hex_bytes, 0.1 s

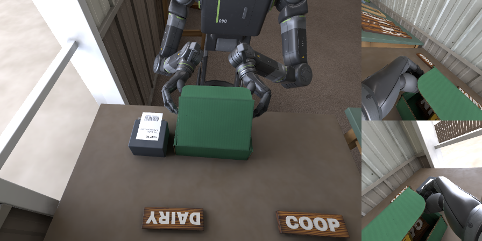R -30 524 402, 25 43 -87, -95 -9 -31, 1, tips 16 39 124, 22 56 126, 4 53 125, -12 55 121, -27 51 110. L 204 523 377, -41 43 -80, -87 9 49, 0, tips 15 -40 124, 20 -55 126, 4 -53 125, -12 -56 121, -28 -51 109. Base. Camera 649, -4 83 56, 100 5 0

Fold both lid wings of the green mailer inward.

800800800800800800F918008008007FE80D80280080080080080D800802816800800800800800800800FFF800800800800800800800800800800800800800800800800800800
